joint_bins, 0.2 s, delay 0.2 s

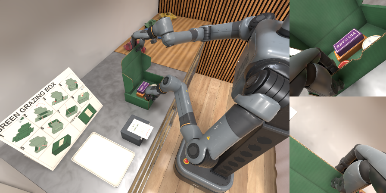R joints 56 33 -52 103 16 -82 67, 662 -22 1089, 31 0 -95, 95 0 31, 0, tips 17 37 123, 24 51 125, 6 52 124, -13 53 121. L joints 16 39 -53 117 2 -76 64, 494 93 848, 0 1 -100, -100 2 0, 0, tips 17 -40 123, 24 -53 124, 6 -53 124, -14 -42 56. Torso joints 694. Base. Camera 259 657 1555, 30 -59 -75, -89 -45 -1

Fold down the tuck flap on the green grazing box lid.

120 129 120 121 90 148 145 0 128 128 128 128 128 128 128 128 128 128 128 128 128 128 128 128 128 128 128 0 128 128 128 128 128 128 128 128 128 128 128 128 128 128 128 128
